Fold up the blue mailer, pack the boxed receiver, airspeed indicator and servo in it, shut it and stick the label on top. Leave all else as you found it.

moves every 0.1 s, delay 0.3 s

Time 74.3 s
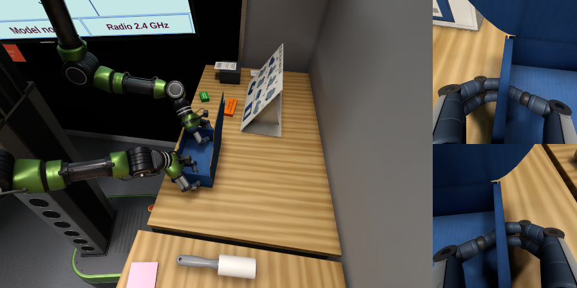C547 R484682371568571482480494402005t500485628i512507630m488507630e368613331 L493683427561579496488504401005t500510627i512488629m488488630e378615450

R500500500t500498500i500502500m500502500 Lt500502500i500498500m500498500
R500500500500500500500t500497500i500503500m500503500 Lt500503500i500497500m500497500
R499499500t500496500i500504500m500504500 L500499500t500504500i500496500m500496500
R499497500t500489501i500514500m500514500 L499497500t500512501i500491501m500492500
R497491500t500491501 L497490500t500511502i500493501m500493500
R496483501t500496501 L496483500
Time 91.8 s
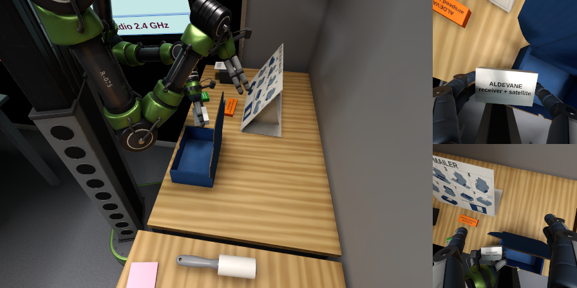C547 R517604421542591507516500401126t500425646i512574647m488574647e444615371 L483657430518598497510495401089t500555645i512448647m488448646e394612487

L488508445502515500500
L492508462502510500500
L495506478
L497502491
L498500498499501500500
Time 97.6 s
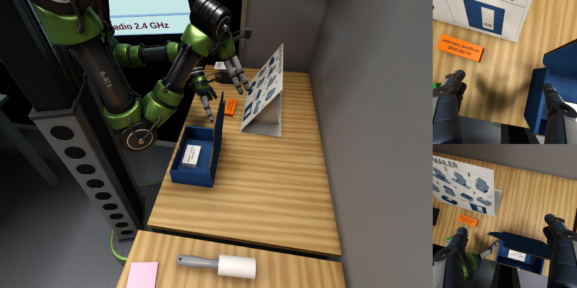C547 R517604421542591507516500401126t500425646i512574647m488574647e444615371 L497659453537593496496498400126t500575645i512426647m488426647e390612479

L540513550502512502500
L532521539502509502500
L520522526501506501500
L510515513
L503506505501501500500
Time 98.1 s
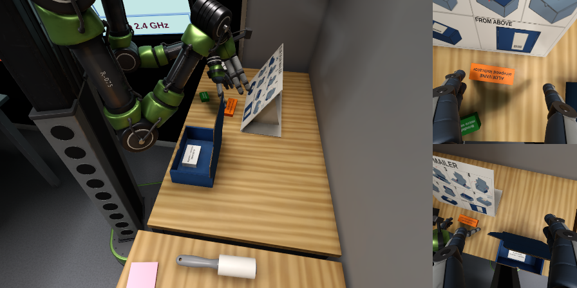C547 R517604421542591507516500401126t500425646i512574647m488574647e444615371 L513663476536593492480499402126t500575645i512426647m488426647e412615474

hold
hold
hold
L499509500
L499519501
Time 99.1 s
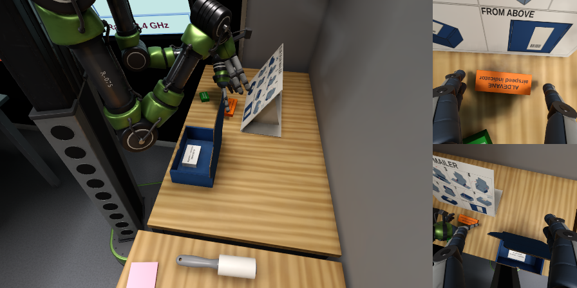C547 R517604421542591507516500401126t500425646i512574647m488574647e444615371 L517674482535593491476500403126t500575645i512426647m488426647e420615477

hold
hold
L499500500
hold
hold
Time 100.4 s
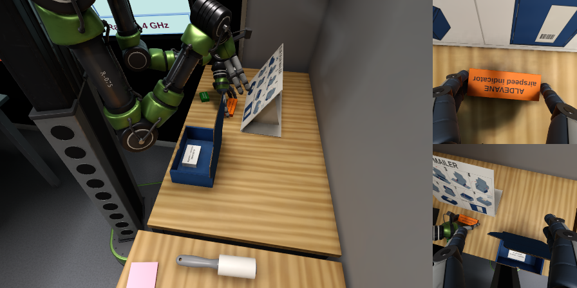C547 R517604421542591507516500401126t500425646i512574647m488574647e444615371 L517682482535593491476500403119t500568645i512432647m488433647e421615477

Lt500491503i500506502m500507502
Lt500489502i500508502m500509502
hold
hold
hold
Lt500492502
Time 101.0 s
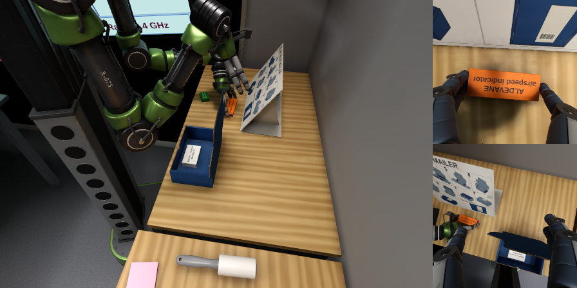C547 R517604421542591507516500401126t500425646i512574647m488574647e444615371 L517682482535593491476500403115t500566646i512433647m488433647e421615477

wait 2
L498484498
L495468495
L485458484499499500500
L473457472
L463462460498498499500
L458467451498497499500
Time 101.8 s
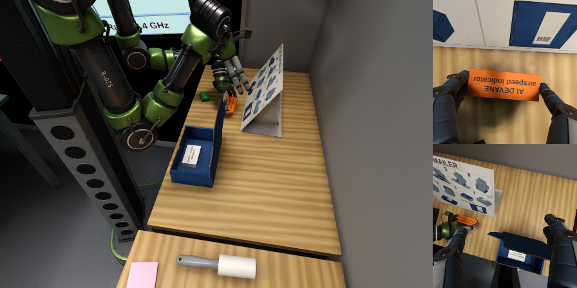C547 R517604422542591507516500401126t500425646i512574647m488574647e444615371 L517678481535593491476500403115t500566646i512434647m488434647e420615477

L459473444497496498500
L464477439497496498500
L472482435497496498500
L479486431498496497500
L484490429498497496500
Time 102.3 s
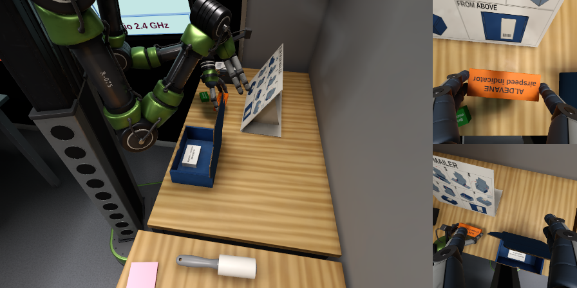C547 R517604421542591507516500401126t500425646i512574647m488574647e444615371 L502662464536593491480498402115t500566646i512434647m488434647e398614473

L486493427498498496500
L487495426
L489496425499500499500
L491497425501501501500
L492498427502501503500
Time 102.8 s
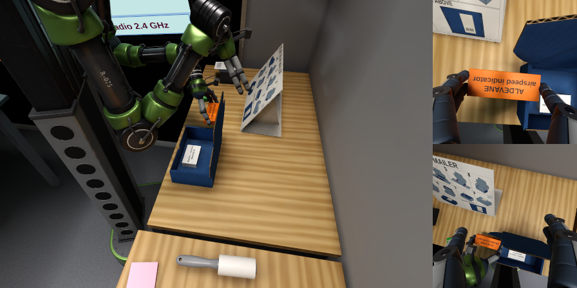C547 R517604421542591507516500401126t500425646i512574647m488574647e444615371 L494657439540591491485497401115t500566646i512434647m488434647e391612482

L494503436503501505500
L495507448503500505500
L496507466
hold
L498502494
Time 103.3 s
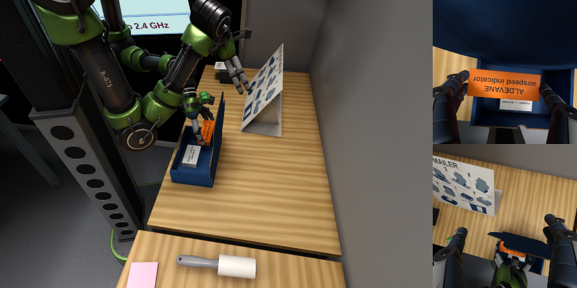C547 R517604421542591507516500401126t500425646i512574647m488574647e444615371 L490657410538592493485499401115t500566646i512434647m488434647e405614486

hold
hold
hold
L500515500
L499531499
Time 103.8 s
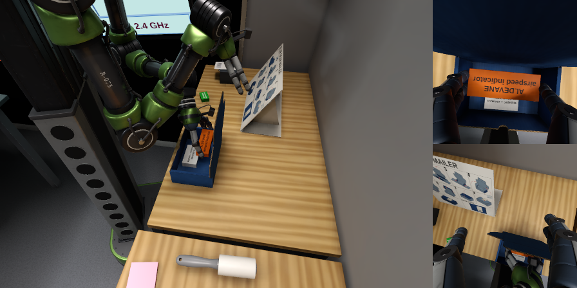C547 R517604421542591507516500401126t500425646i512574647m488574647e444615371 L489659402536593495485500401115t500566646i512434647m488434647e411615482

L499546500
L498550500
L499546500
L499537500
L499523500
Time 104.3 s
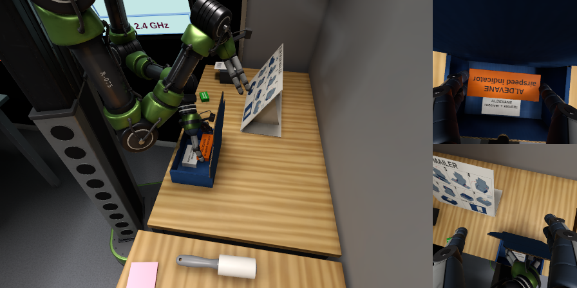C547 R517604421542591507516500401126t500425646i512574647m488574647e444615371 L489669401535593495485500401115t500566646i512434647m488434647e411615482

hold
hold
hold
hold
Lt500494502i500505502m500507502
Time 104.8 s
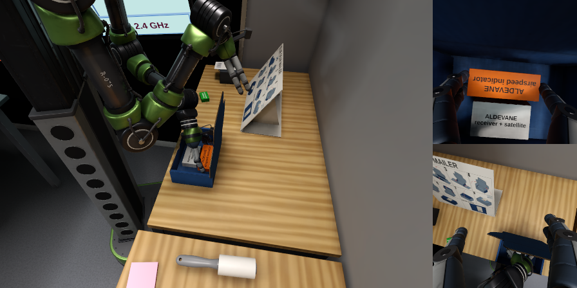C547 R517604421542591507516500401126t500425646i512574647m488574647e444615371 L489681401536593495485500401115t500566646i512434647m488434647e411615481

Lt500498501i500502501m500502501
Lt500501500i500499500m500499500
Lt500502500i500498500m500498500
Lt500503500i500497500m500497500
Lt500504500i500496500m500496500
Lt500506500i500495500m500495500
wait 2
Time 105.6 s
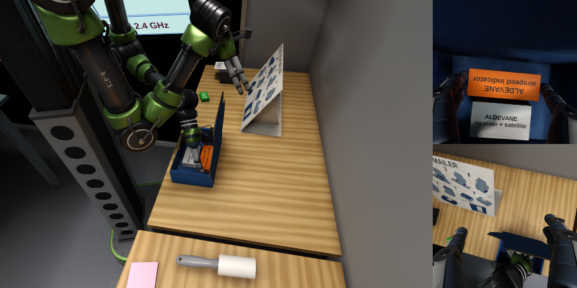C547 R517604421542591507516500401126t500425646i512574647m488574647e444615371 L489681401536593495485500401122t500569646i512431647m488431647e411615481

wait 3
L499497500
L499485500
L499470501
L499453502500502500500
L499444508500504500500
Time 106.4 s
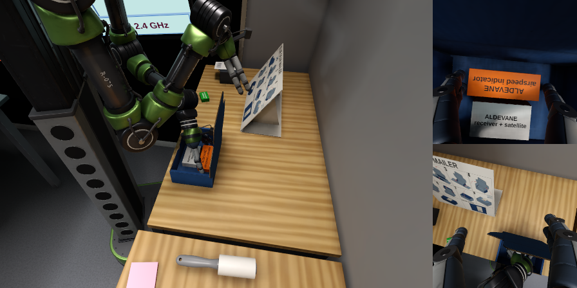C547 R517604421542591507516500401126t500425646i512574647m488574647e444615371 L489681401536593495485500401126t500575645i512426647m488426646e411615481

L499448524501510501500
L498460541503516502500
L496474556506518504500
L495483564509517504500
L497489567512514503500
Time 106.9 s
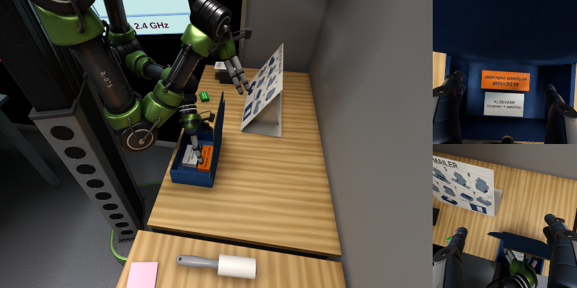C547 R517604421542591507516500401126t500425646i512574647m488574647e444615371 L489664404535593493480500402126t500575645i512426647m488426646e409615483

L500492568514513502500
L507494567514513500500
L515497566514514499500
L524501564512516497500
L531505562511517495500
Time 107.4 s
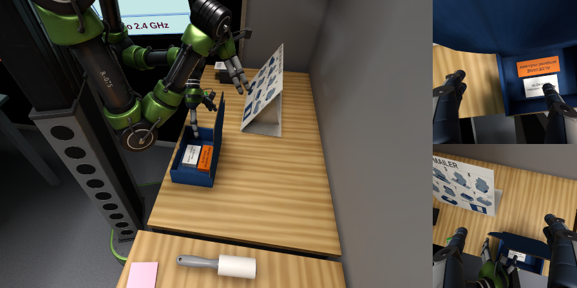C547 R517604421542591507516500401126t500425646i512574647m488574647e444615371 L489656429530595497459510409126t500575645i512426647m488426646e402614483

L535509559510518494500
L535512557510518494500
L530514551509516495500
L523514544509513496500
L514511529506509497500
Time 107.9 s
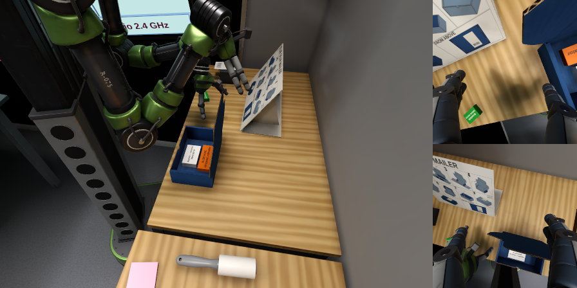C547 R517604421542591507516500401126t500425646i512574647m488574647e444615371 L499656454535594504441526423126t500575645i512426647m488426646e406615477

L507506516
hold
hold
hold
hold
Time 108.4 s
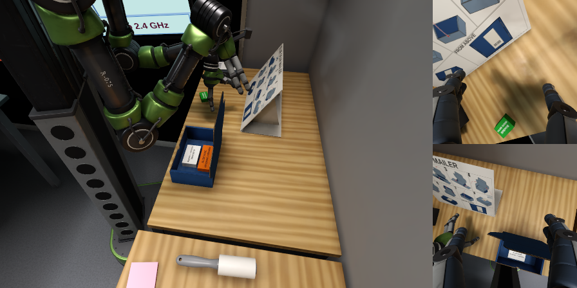C547 R517604421542591507516500401126t500425646i512574647m488574647e444615371 L509661470541591506431536437126t500575645i512426647m488426646e412615476

B496499500
B484497500
B468493501
B455490501
B449489501
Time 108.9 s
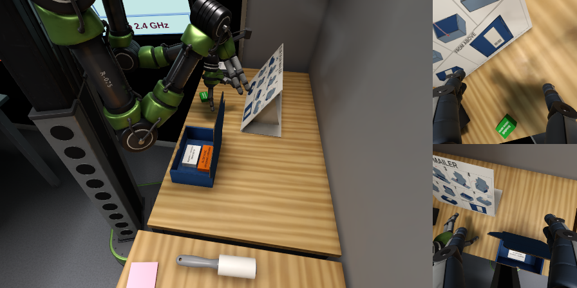C547 R516604421541591507516500401126t500425646i512574647m488574647e441615370 L508662470541591506430536438126t500575645i512426647m488426646e410615475

B451489500
B460491500
B476495500
B490498501
B491496501
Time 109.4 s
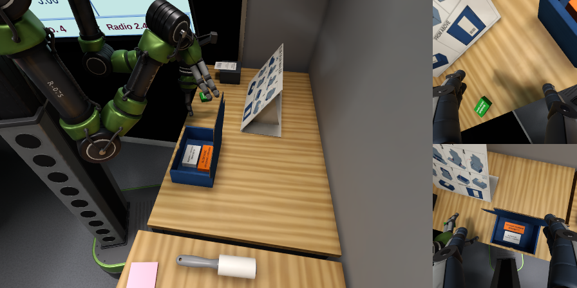C547 R489603411543590507517500401126t500425646i512574647m488574647e418615361 L481660460542590507431537438126t500575645i512426647m488426646e387615465

B479491500
B463485500
B451480500
B444477501
L494497496501500499500 B442477500
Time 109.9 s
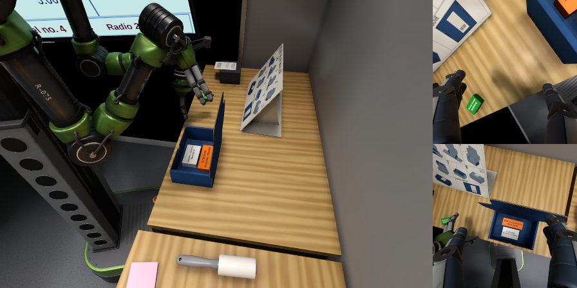C547 R486605408541591506517499401126t500425646i512574647m488574647e409615356 L477663457540591506430535437126t500575645i512426647m488426646e377615460

L503501500 B446479500
B454482500
B466486501
B479491501
hold
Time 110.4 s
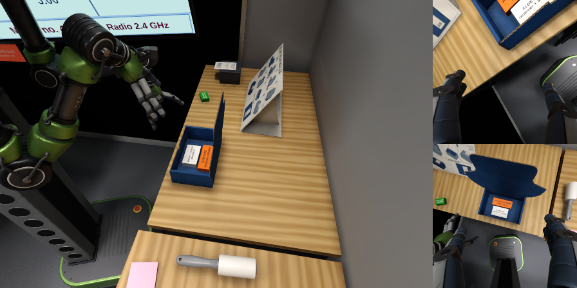C547 R456603390542590508517500401126t500425646i512574647m488574647e387615342 L448661440542590507431537438126t500575645i512426647m488426646e355615446

hold
hold
hold
hold
hold
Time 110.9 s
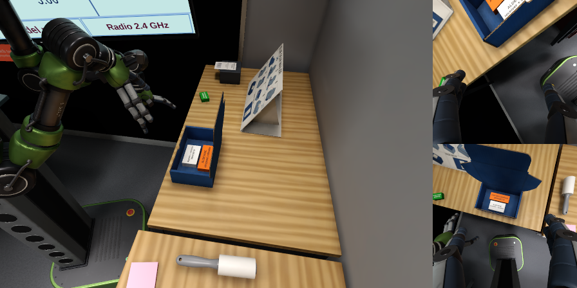C547 R451604387542590507517500401126t500425646i512574647m488574647e378615337 L442661436542591507431537437126t500575645i512426647m488426646e346615441

hold
hold
R500500500
hold
hold
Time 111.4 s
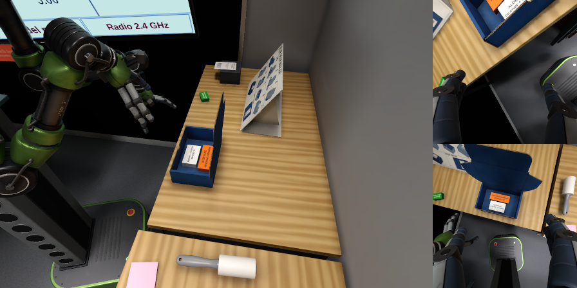C547 R451604387542590507517500401126t500425646i512574647m488574647e378615337 L442661436542591507431537437126t500575645i512426647m488426646e346615441

hold
hold
L507500511498495500500t500495500i500505499m500505500
L516500524496489500500t500488500i500512499m500512500
L526501538493482501500t500488500m500512500
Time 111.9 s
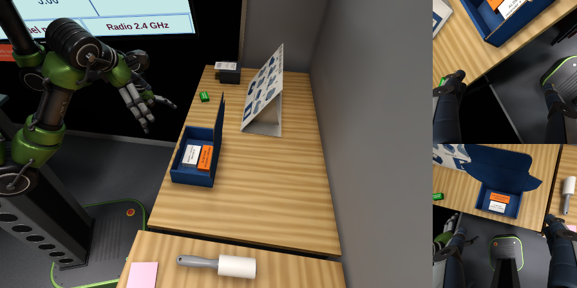C547 R451604387542591507517500401126t500425646i512574647m488574647e378615337 L443662436542591507431537437126t500575645i512426647m488426646e346615441

L531501547492478501500t500489500i500511500m500511500
L534501553491475501500t500497500i500501500m500501500
L535501556491474501500t500496501i500504501m500503501
L536501557491473501500t500498500i500503500m500503500
L536501557491473501500t500497500i500504500
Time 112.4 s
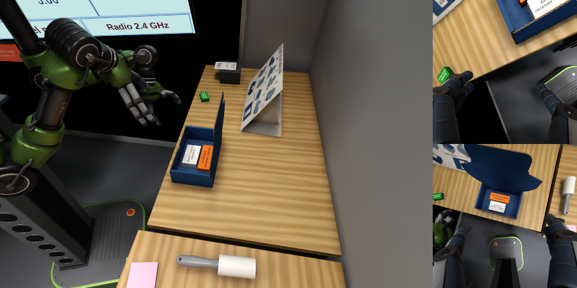C547 R451604387542591507517500401126t500425646i512574647m488574647e378615337 L453662450538592508447529420103t500561646i512440647m488440647e356615442

L536501558490473500500t500498499i500504499m500503499
L536500558490473500500t500501500i500499500m500499500
L535499558490473500500t500497500i500503500m500502500
L535498558491473501500t500498500i500501500
L534498557491473501500t500497500i500504500m500503500
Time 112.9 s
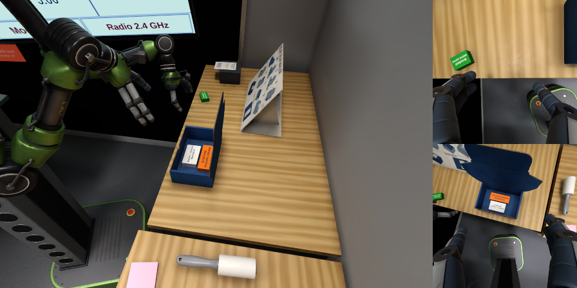C547 R451604387542591507517500401126t500425646i512574647m488574647e378615337 L468663473534594509481516403097t500558646i512444647m488444647e374612451

L533500554491474501500t500494500i500506500m500505500
L527509544492479500500t500500499i500499500m500501500
L519516532495484500500t500501500i500498500m500499500
L510515518497491499500
hold
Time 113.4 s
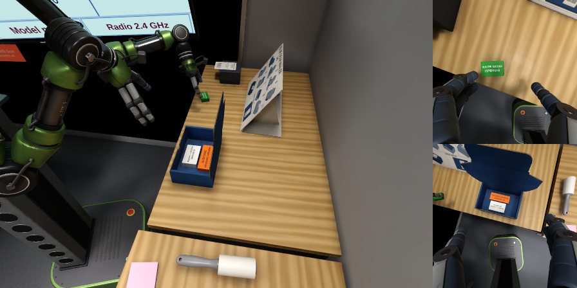C547 R451604387542591507517500401126t500425646i512574647m488574647e378615337 L481663494529595508514504401088t500553646i512448647m488447647e387606462

hold
hold
hold
hold
hold
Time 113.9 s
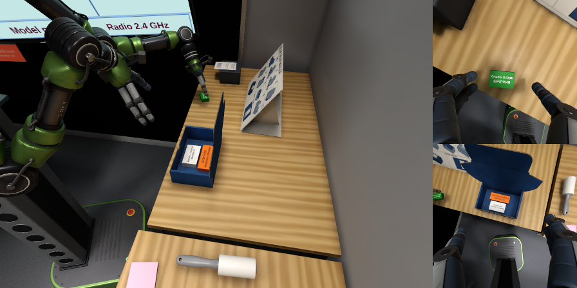C547 R451604387542591507517500401126t500425646i512574647m488574647e378615336 L485668501529596507524500403093t500556646i512446647m488446647e393601468

hold
L500499499
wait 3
L499508500t500497500i500504500m500503500
L499518502t500496500i500505500m500504500
L499527502i500505500m500504500
L500530502t500496500i500505500m500504500
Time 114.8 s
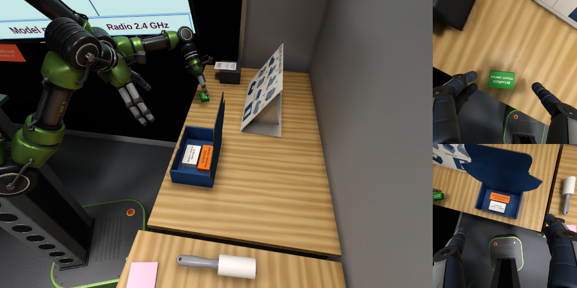C547 R451604387542591507517500401126t500425646i512574647m488574647e378615337 L485668501529596507524500403093t500556646i512446647m488446647e393601468

L499527501t500496500i500505500m500504500
L499522500t500496500i500505500m500505500
L498513499t500496500i500505500m500505500
L499507499t500496500i500505500m500505500
Lt500496500i500505500m500505500
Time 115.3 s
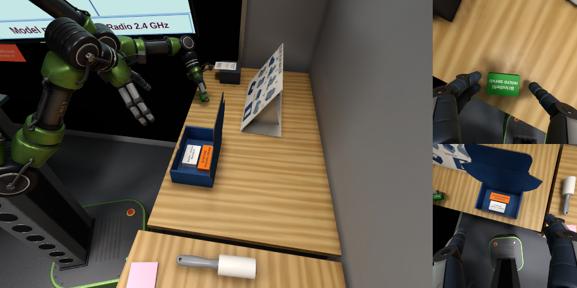C547 R451604387542591507517500401126t500425646i512574647m488574647e378615337 L486679502529596507524500403080t500550646i512453647m488451647e396599470

Lt500496500i500505500m500505500
Lt500496500i500505500m500505500
Lt500496500i500505500m500505500
Lt500495500i500505500m500505500
Lt500495500i500505500m500505500
